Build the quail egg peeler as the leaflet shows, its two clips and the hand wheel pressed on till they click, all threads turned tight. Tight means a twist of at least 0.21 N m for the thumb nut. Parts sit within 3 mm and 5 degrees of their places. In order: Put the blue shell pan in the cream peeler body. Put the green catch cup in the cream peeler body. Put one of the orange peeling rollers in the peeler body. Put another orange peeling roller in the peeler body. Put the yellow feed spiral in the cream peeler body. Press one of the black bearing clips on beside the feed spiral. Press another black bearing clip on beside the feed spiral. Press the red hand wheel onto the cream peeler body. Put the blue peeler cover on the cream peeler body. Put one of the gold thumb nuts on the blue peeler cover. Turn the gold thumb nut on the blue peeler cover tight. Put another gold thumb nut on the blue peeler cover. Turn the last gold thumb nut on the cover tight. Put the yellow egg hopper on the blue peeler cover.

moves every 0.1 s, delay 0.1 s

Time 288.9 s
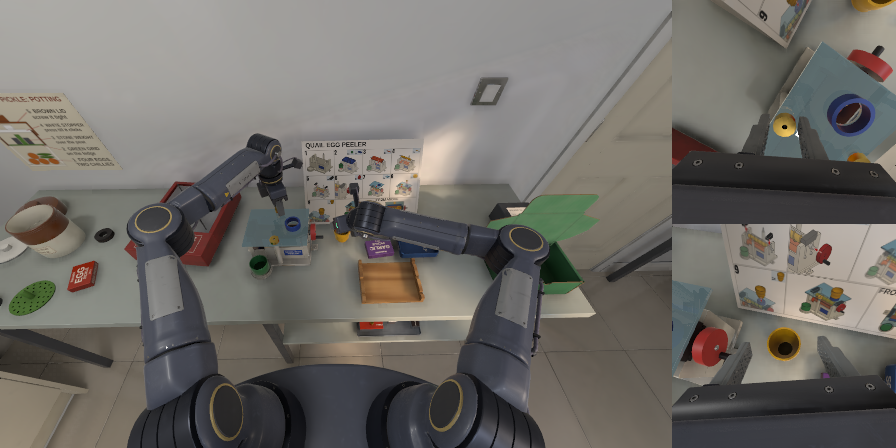C550 R508663387478577560594501534081e595614324 L454659396500600500554500416035e416601327

L500499499500449500500
L500499499500449500500
L500499499500449500500
L500499499500448500500
L500499499500448500500
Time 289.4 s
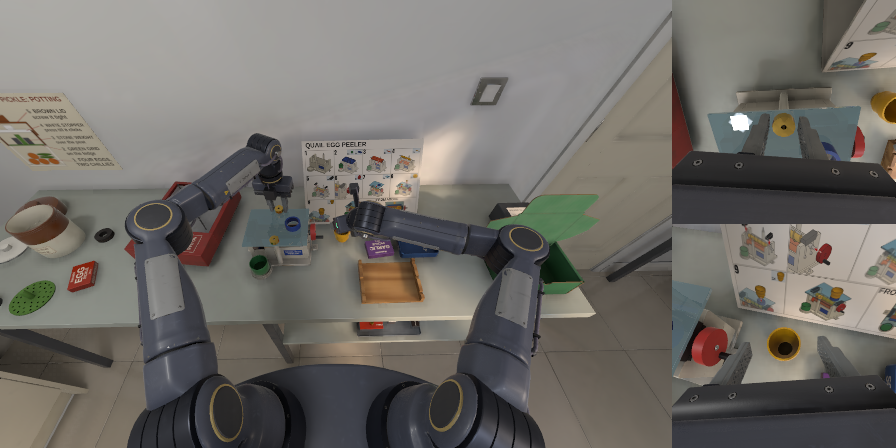C550 R508663387478577560594501534081e595614324 L454659396500600500600500498035e417599327

L500499499500448501500
L500499499500449500500e502500501
L500499499500449500465
L500500498500449500500
L501499499500452501500
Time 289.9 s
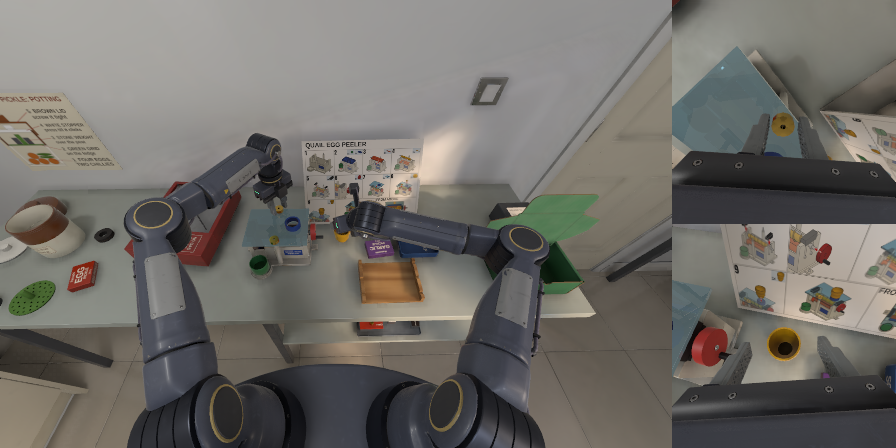C550 R508663387478577560594501534081e595614324 L454659396500600500557500582035e417597327

L501499499500470500500
hold
hold
hold
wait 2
L502499500501522500500
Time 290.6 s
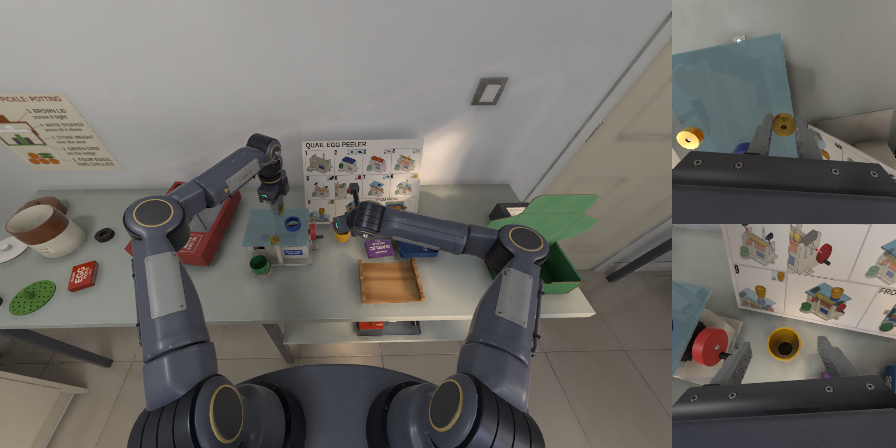C550 R508663387478577560594501534081e595614325 L454659396500600499524501597026e418596327

L502499500501544500500
L502499500500552500500
L502499499500554500500
L502499499500553499500
L501499499500553499500e499509502
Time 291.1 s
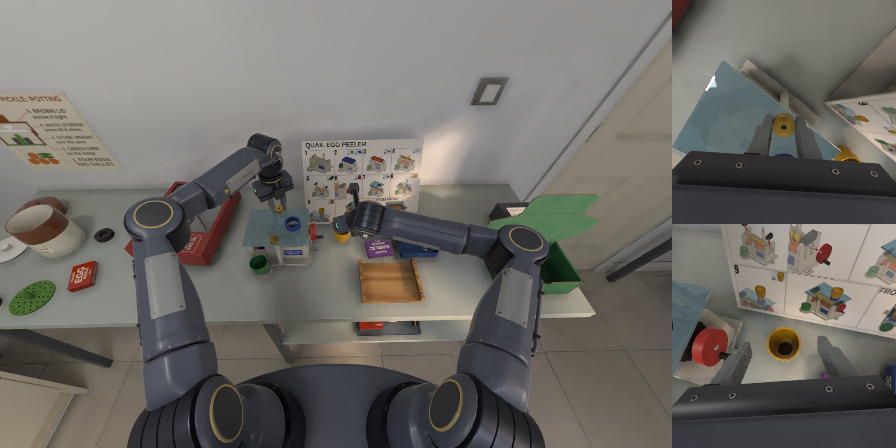C550 R508663387478577560594501534081e595614324 L454659396500600500587501550026e418597327

L501499499501553499500
L501499499500552499500
L501499499500553499500
L501499499500551499500
L500499499500552499500
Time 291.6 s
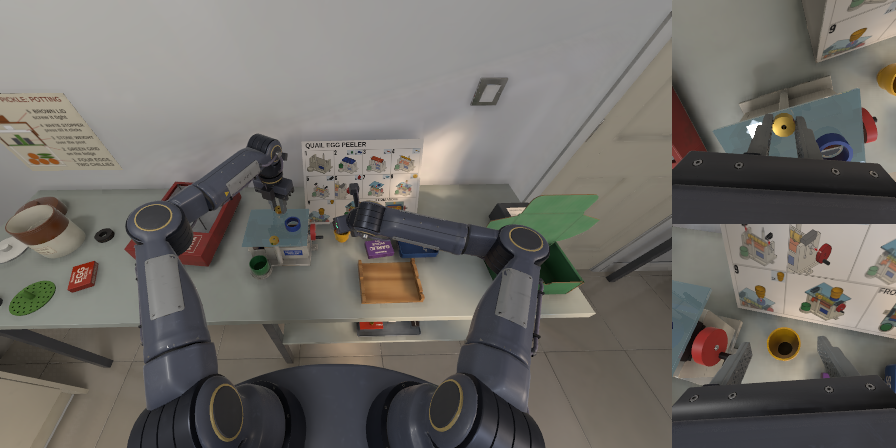C550 R508663387478577560594501534081e595614324 L454659396500600500589500455026e417600327

L500499499500552499500
L500499499500552499500
L500499499500552500500
L500499500500551500500
L500499500500552500500
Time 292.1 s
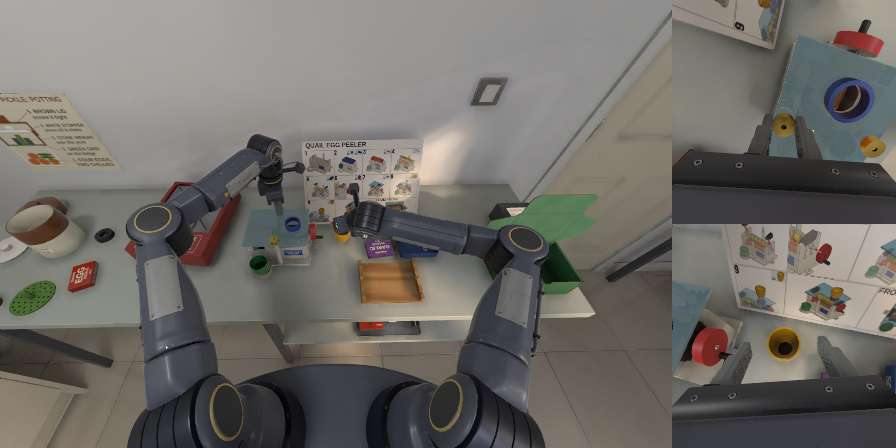C550 R508663387478577560594501534081e595614325 L455659396500600500512500401026e416601327

L500499500500552500500e502507502
L499499500500552500500
L499499500500552500500
L500499501500553500500
L500499501500552500500
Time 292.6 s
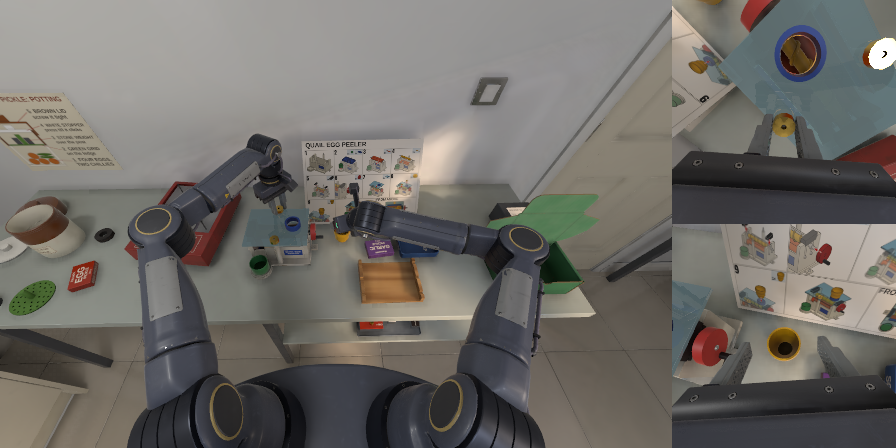C550 R508663387478577560594501534081e595614325 L454659396500600499424500434026e416603328

L500499501501552500510
L500499501501552499508
L500499501501548499500
L501499501501530500500
L501499501
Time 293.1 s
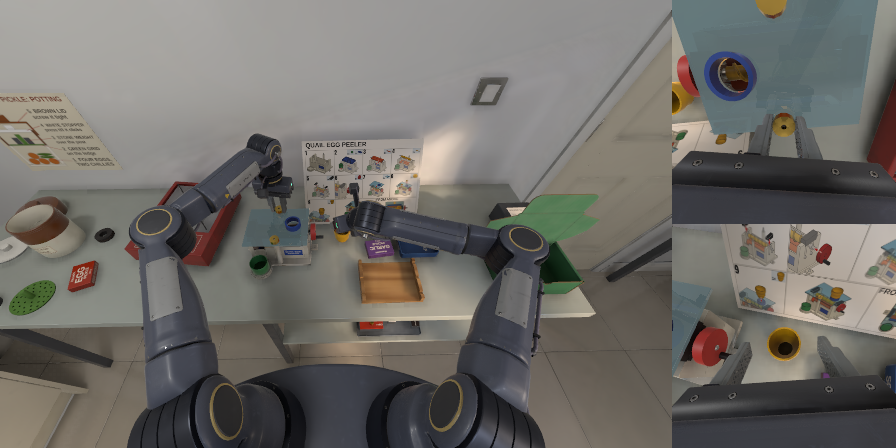C550 R508663387478577560594501534081e595614325 L454659396500600499402500521032e416604328

hold
hold
hold
hold
hold
L500499499500478500500
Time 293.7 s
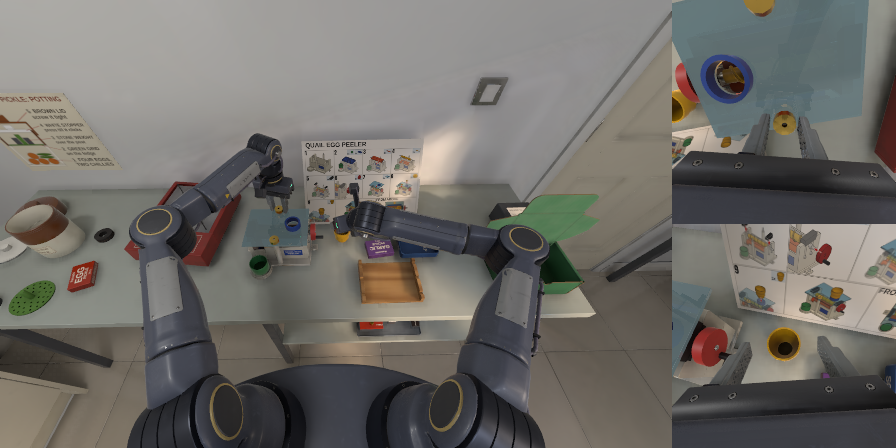C550 R508663387478577560594501534081e595614324 L455659396500600500403500524034e416603328

L500499499500457500500e501502500
L500499499500449500500
L500500499500448500500
L500499499500447500500
L500499498500449500500
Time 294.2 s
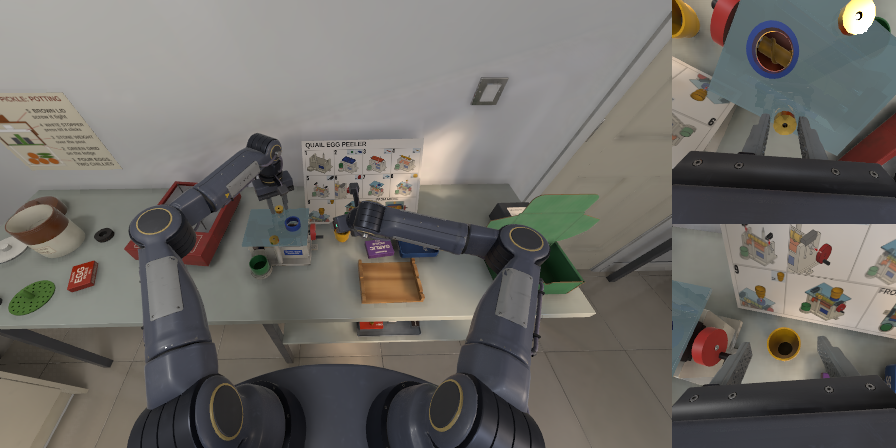C550 R508663387478577560594501534081e595614324 L454659396500600500416500446034e416603328

L501499499500449500500
L501499499500448500500
L500499499500448500500e501502501
L500499499500448500500
L500500499500447500500
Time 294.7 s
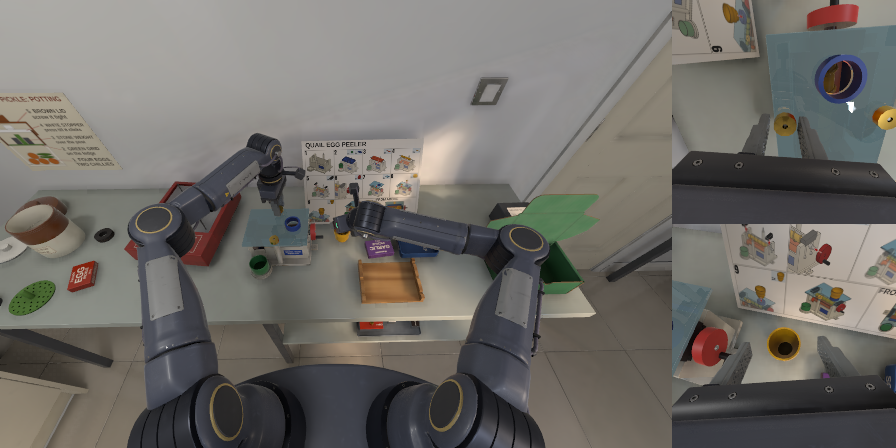C550 R508663387478577560594501534081e595614324 L454659396500600500497500400034e416602328

L500499499501449500500
L500498499500448500500
L500499499500449500500
L500499499500449500500
L500499498500449500500
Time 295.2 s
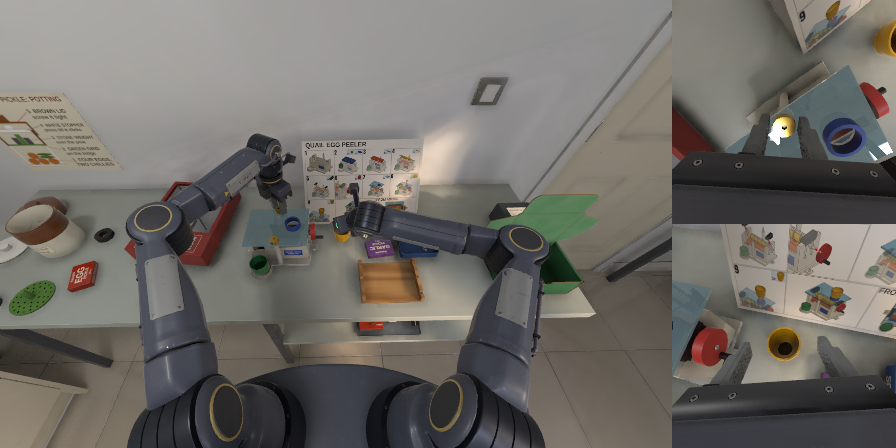C550 R508663387478577560594501534081e595614324 L455659396500600500582500442034e416600327

L500500498500449500500
L500499499500448500500e502501501
L500499499500448501500
L500499499500448501500
L500499499500447500500
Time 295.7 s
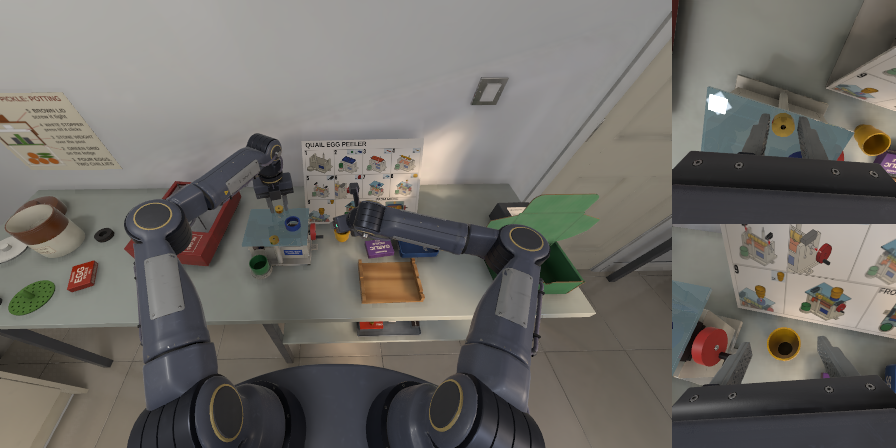C550 R508663387478577560594501534081e595614324 L455659396500600500593500536034e417599327

L500499499500448500466
L500499499500448500500
L501499499500452500500
L501499499500471500500
L502499500500490500500
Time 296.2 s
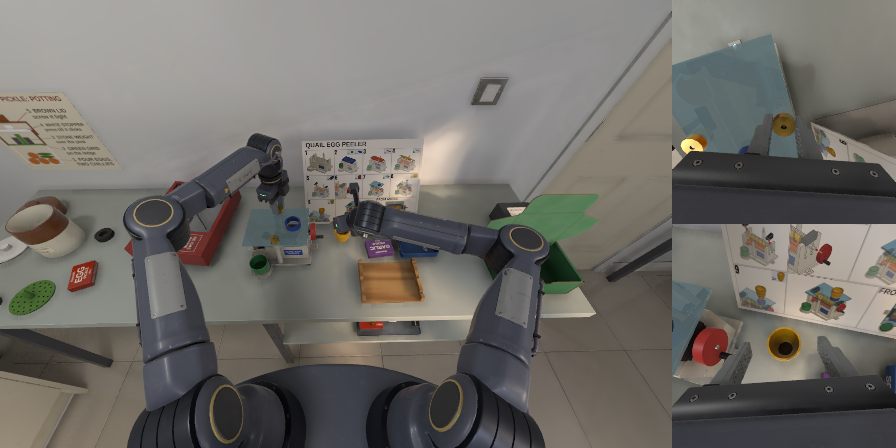C550 R508663387478577560594500534081e595614325 L454659396500600499528501596027e418596327

hold
hold
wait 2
L502499500501523500500
L502499500501545499500
L502499500500552499500
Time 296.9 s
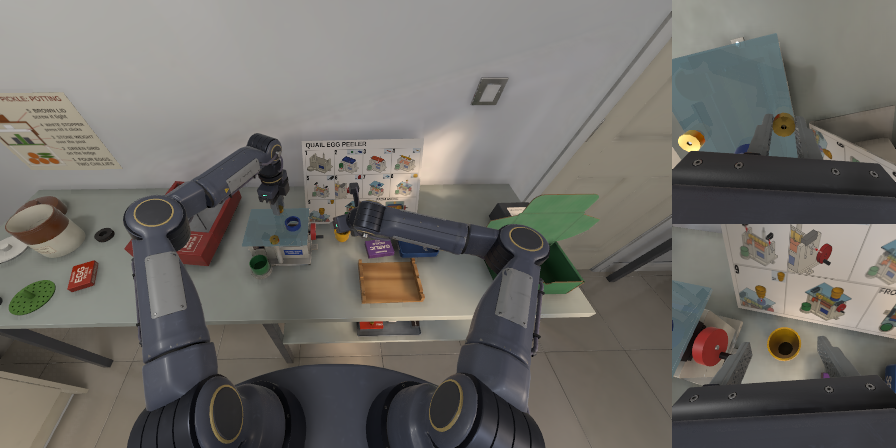C550 R508663387478577560594501534081e595614325 L454659396499600500536501593027e418596327

L502499500500553499500e499509501
L502499499501553499500
L501499499501553499500
L501499499500554500500
L501499499500552500500
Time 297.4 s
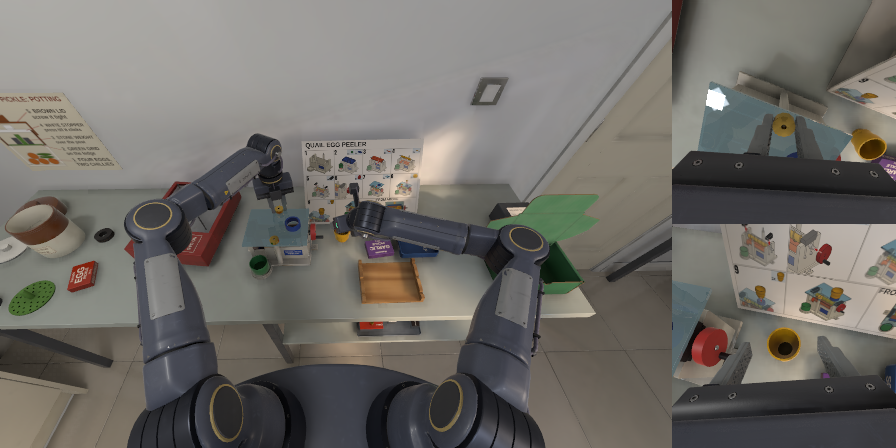C550 R508663387478577560594501534081e595614324 L454659396500600500598500522026e417598327

L501499499500551499500
L501499499500552499500
L500499499500551499500
L500499499500552499500
L500499499500551499500
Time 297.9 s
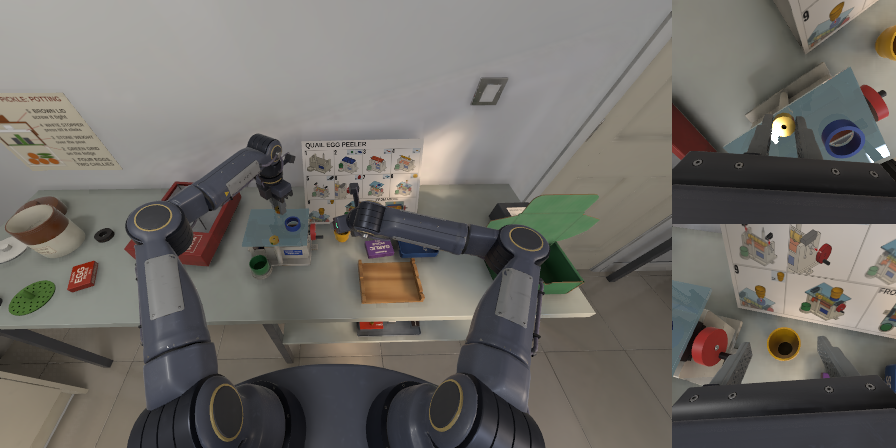C550 R508663387478577560594501534081e595614324 L454659396500600500572500430026e417600327

L500499500500552499500
L500499500500552499500e501508502
L500499500500552500500
L500499500500552500500
L500499500500552500500
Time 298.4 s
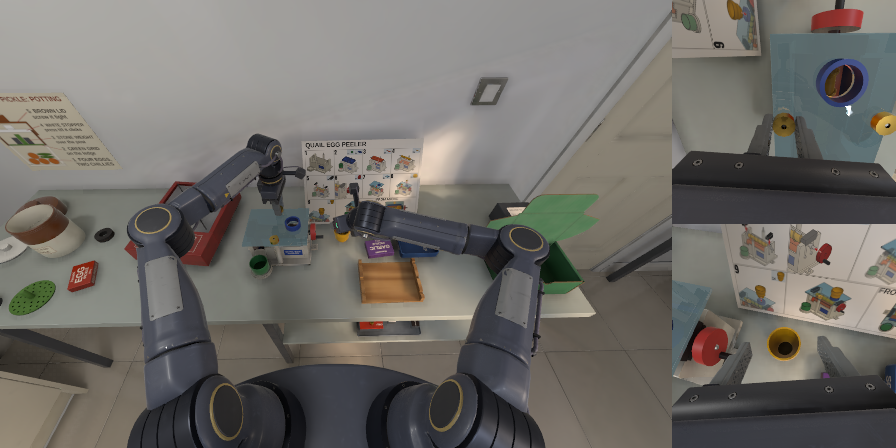C550 R508663387478577560594501534081e595614325 L455659396500600500483500402026e416602328

L500499500500552500500
L500499501500552500500
L500499501500551500500
L500499501500552500510
L500499501501552500508
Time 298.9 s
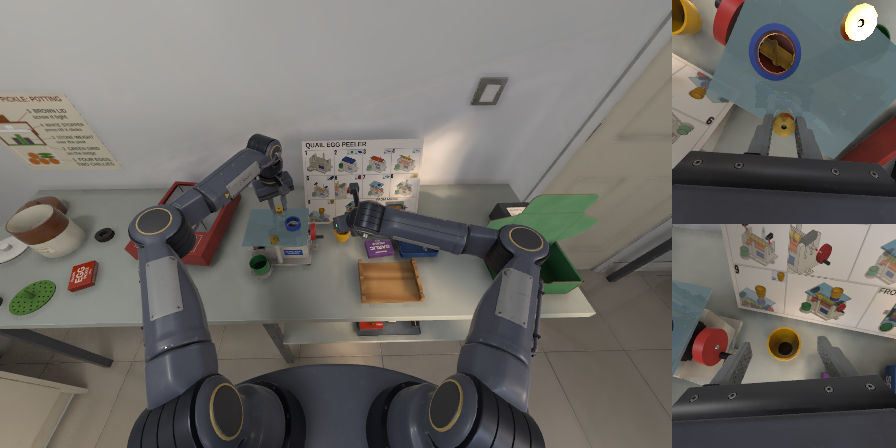C550 R508663387478577560594501534081e595614325 L454659396500600499408500460026e416603328

L500499501501548500500
L501499501501530500500
L501499499500510500500
L500499498500502500500
hold
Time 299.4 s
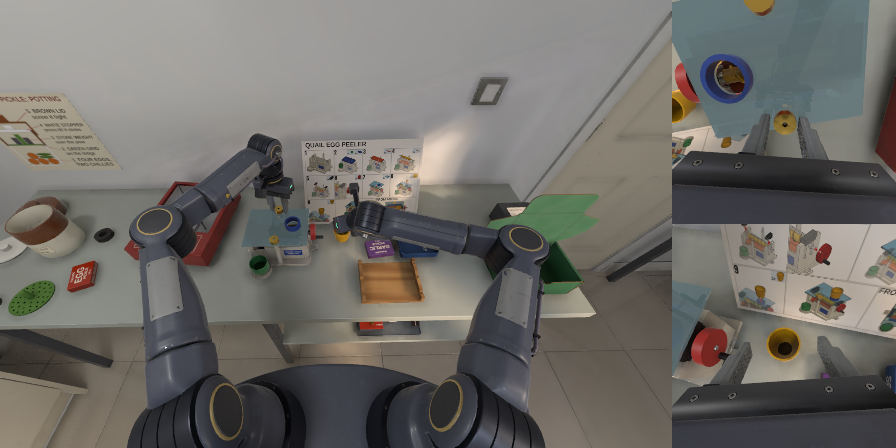C550 R508663387478577560594501534081e595614324 L455659396500600500403500525034e416603328

hold
hold
hold
L500499499500478500500e501505501
L500499499500456500500
L500500499500448500500
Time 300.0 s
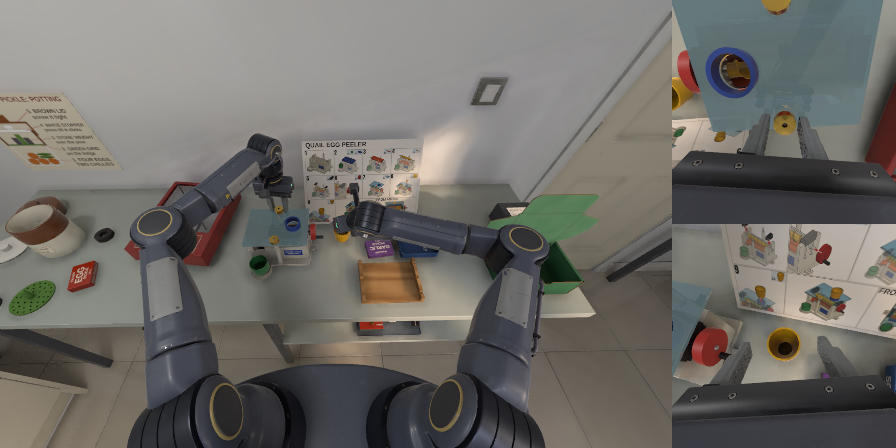C550 R508663387478577560594501534081e595614324 L455659396500600500400500502034e416604328

L500499499500449500500
L500499499500448500500
L500499499500448500500
L500499499500448500500
L500499499500449500500
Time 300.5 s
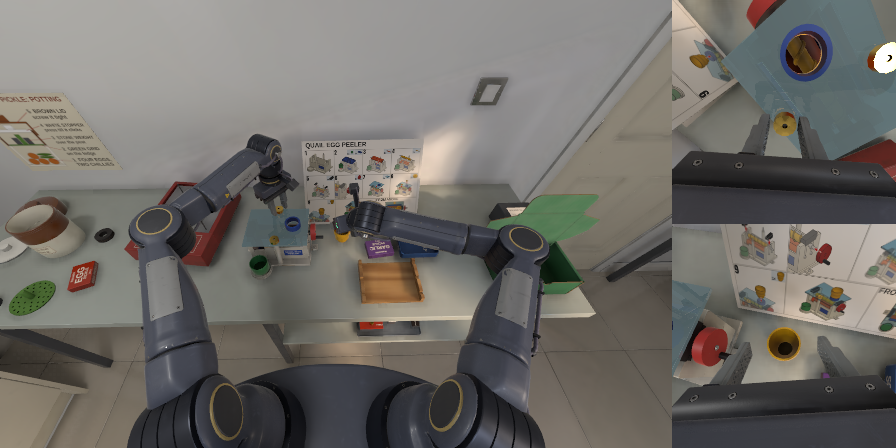C550 R508663387478577560594501534081e595614324 L454659396500600499442500419034e416603328

L500499499500447500500
L501499499500448500500
L501499499500448500500e501501500
L500499499500449501500
L499499499500448501500
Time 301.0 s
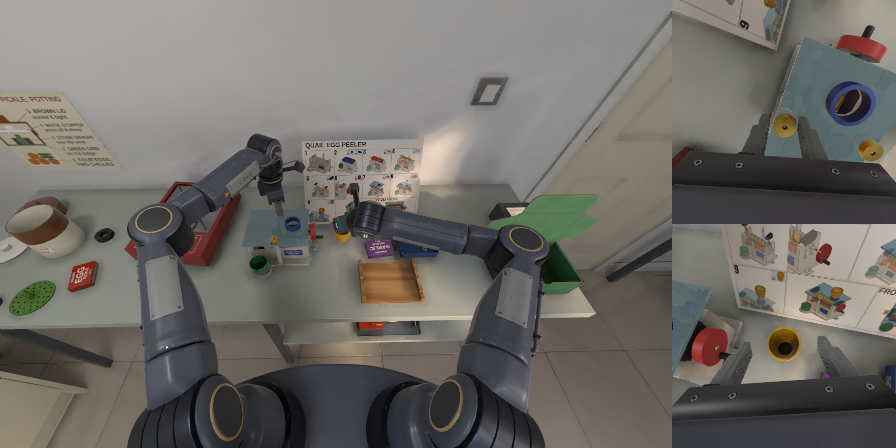C550 R508663387478577560594501534081e595614324 L455659396500600500536499407034e416601328

L500499499501449500500
L500499498501448500500
L500499498500449500500
L500499499500448500500
L500499499500449500500e502501501
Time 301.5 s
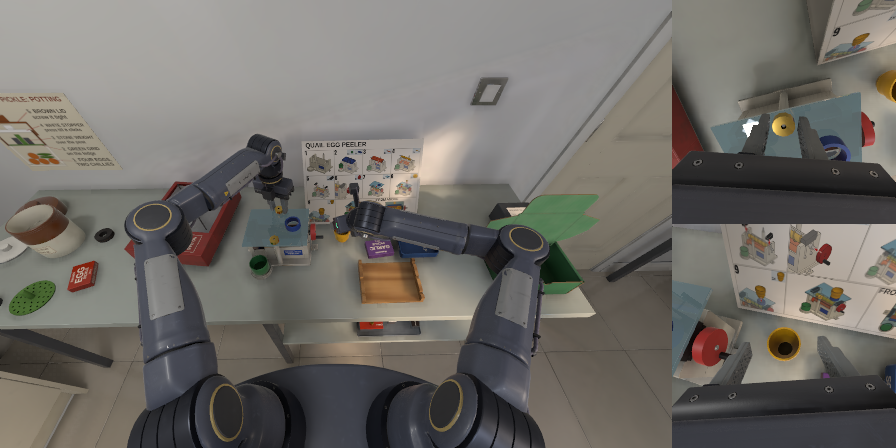C550 R508663387478577560594501534081e595614324 L454659396500600500597500477034e416599327

L500499499500448500500
L500500499500448500500
L500499499500448500500
L500499499500448500466
L500499499500447500500
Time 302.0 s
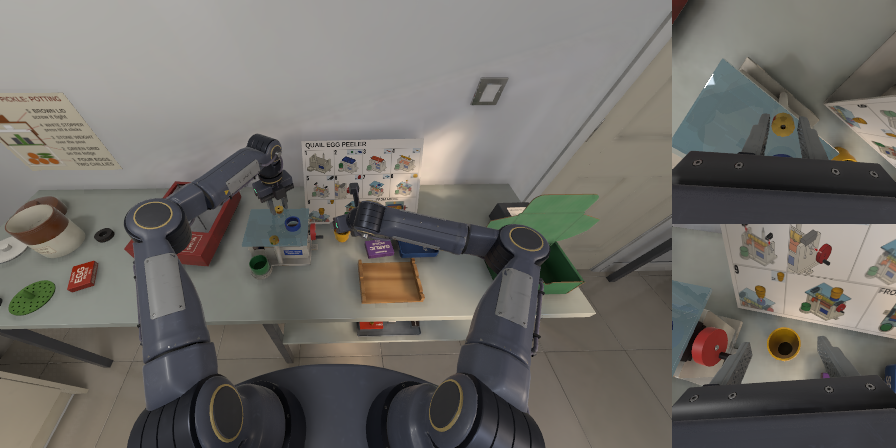C550 R508663387478577560594501534081e595614324 L454659396500600500573500569034e417598327

L500499499500452500500
L501499499500470500500
L501499498500490500500
L501499500
hold
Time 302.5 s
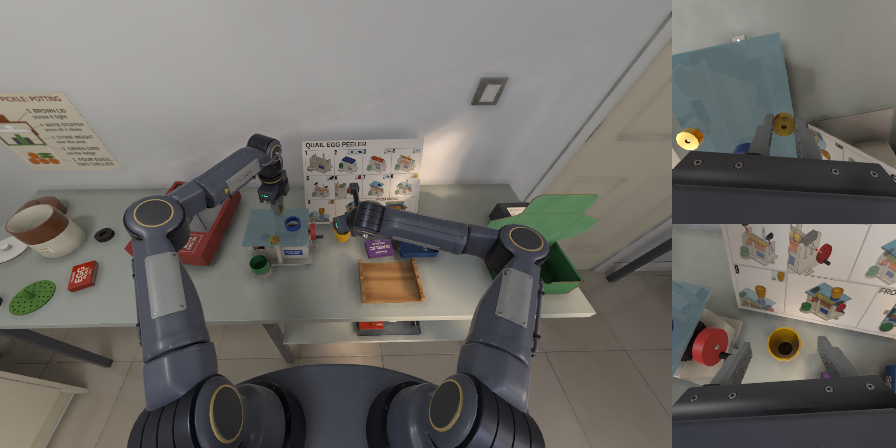C550 R508663387478577560594501534081e595614325 L454659396500600499525501597025e418596327

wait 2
L501499500501522500500
L501499500501544500500
L501499500501552500500
L501499500500553499500e499509501
L501499500500553499500
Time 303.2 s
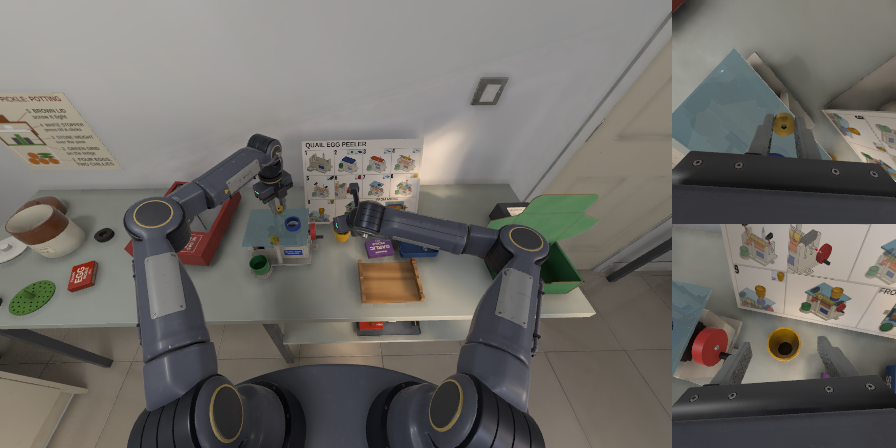C550 R508663387478577560594501534081e595614325 L454659396500600500575501566025e417597327

L501499500501554499500
L501499500501552499500
L501499500501553499500
L501499500500553499500
L501499500500554499500
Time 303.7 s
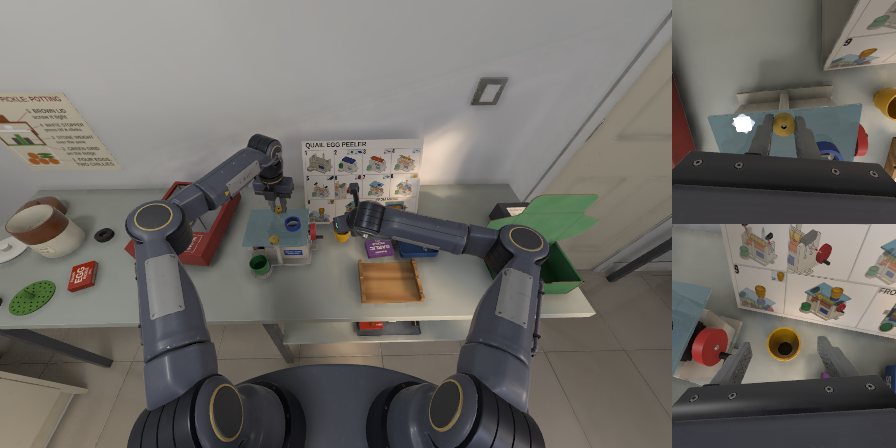C550 R508663387478577560594501534081e595614325 L454659396499600500597501475025e417599327

L501499500500553499500
L500499500500553499500
L500499500500553499500
L500499500500552499500
L500499500500553499500e500507501
